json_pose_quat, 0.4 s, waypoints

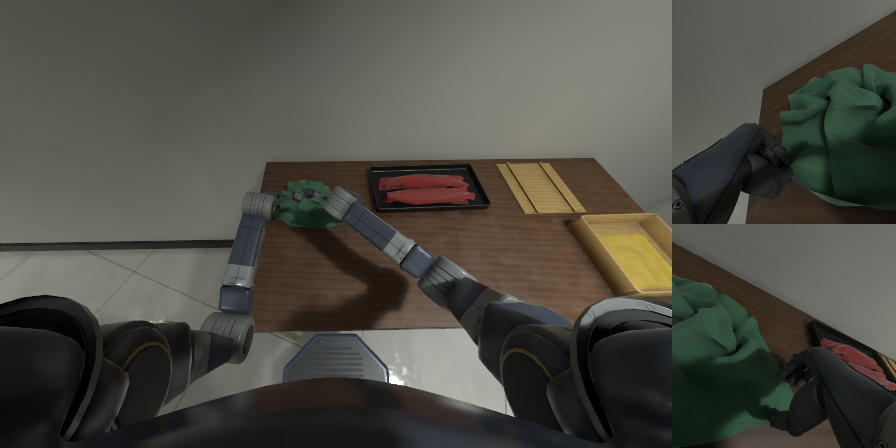R 568 -30 18, 2 3 -100, 93 -36 1, 45, tips 15 17 124, 21 77 125, 4 77 125, -13 77 122, -28 79 110. L 566 211 13, 2 -3 -100, -95 -31 -1, 0, tips 15 -42 122, 21 -56 124, 4 -58 124, -12 -55 121, -28 -56 110. Base. Head 0 57. Camera 103 0 672, 54 0 -84, 0 -100 0
{"right": {"position": [0.568, -0.030, 0.018], "rotation": [0.007, -0.825, -0.565, -0.017], "gripper": 0.045, "thumb": [0.015, 0.017, 0.124], "index": [0.021, 0.077, 0.125], "middle": [0.004, 0.077, 0.125], "ring": [-0.013, 0.077, 0.122], "little": [-0.028, 0.079, 0.110]}, "left": {"position": [0.566, 0.211, 0.013], "rotation": [0.006, 0.808, -0.589, 0.019], "gripper": 0.000, "thumb": [0.015, -0.042, 0.122], "index": [0.021, -0.056, 0.124], "middle": [0.004, -0.058, 0.124], "ring": [-0.012, -0.055, 0.121], "little": [-0.028, -0.056, 0.110]}, "base": [0.000, 0.000, 0.000], "head": [0.002, 0.999]}

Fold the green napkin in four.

{"right": {"position": [0.568, -0.030, 0.012], "little": [-0.028, 0.079, 0.109]}, "left": {"position": [0.565, 0.211, 0.011], "rotation": [0.008, 0.808, -0.589, 0.018], "thumb": [0.016, -0.044, 0.121], "index": [0.020, -0.054, 0.123]}}
